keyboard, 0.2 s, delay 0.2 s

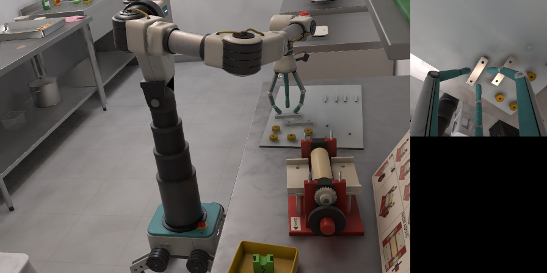R 201 684 1450, 0 100 0, -16 0 -99, 47, tips 0 -30 200, 26 15 199, -26 15 199. Base. Camera 727, -6 46 89, 99 13 0

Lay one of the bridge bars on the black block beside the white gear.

> a1 f8 s1
